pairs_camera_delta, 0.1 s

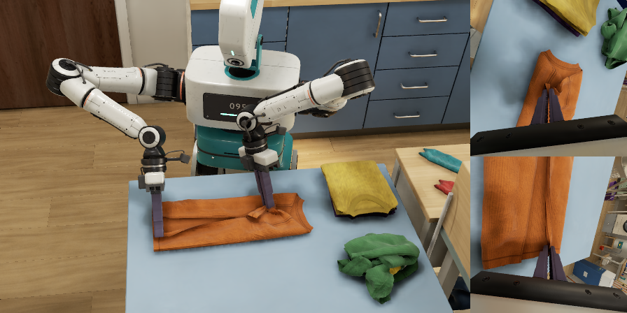R -206 205 1573, 6 100 6, 10 6 -99, 5. L 94 132 1655, 21 91 35, 53 20 -82, 5. Base. Camera 2037, 2 -75 -66

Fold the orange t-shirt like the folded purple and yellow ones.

R: position x=+0 y=+0 z=+0 rotation rx=+0.0 ry=+0.0 rz=+0.0 grip=+2 | L: position x=+2 y=-2 z=-13 rotation rx=+1.9 ry=+1.2 rz=+1.7 grip=+2
